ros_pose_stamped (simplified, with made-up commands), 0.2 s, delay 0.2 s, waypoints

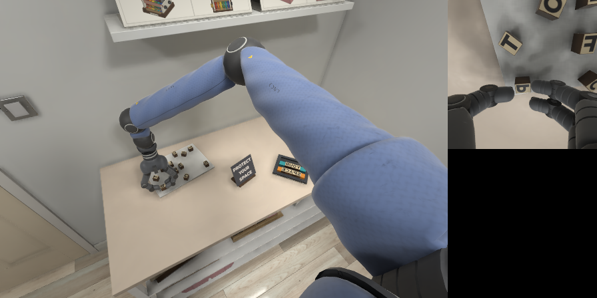R 735 61 34, -18 -5 -98, 10 -99 3, 23, tips 0 -24 159, 15 22 160, -15 22 160. Camera 136 -29 809, 67 -23 -70, -32 -95 0
pose: {position: {x: 0.7353, y: 0.0614, z: 0.0336}, orientation: {x: 0.994, y: 0.050, z: -0.094, w: 0.019}}
gripper: {position: 0.0232}
thumb: {thumb_x: 0.0000, thumb_y: -0.0237, thumb_z: 0.1592}
index: {index_x: 0.0152, index_y: 0.0221, index_z: 0.1605}
middle: {middle_x: -0.0152, middle_y: 0.0219, middle_z: 0.1603}

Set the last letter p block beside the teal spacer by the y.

pose: {position: {x: 0.7352, y: 0.0610, z: 0.0338}, orientation: {x: 0.994, y: 0.050, z: -0.093, w: 0.019}}
gripper: {position: 0.0149}
thumb: {thumb_x: 0.0000, thumb_y: -0.0208, thumb_z: 0.1585}
index: {index_x: 0.0152, index_y: 0.0181, index_z: 0.1599}
middle: {middle_x: -0.0152, middle_y: 0.0187, middle_z: 0.1593}
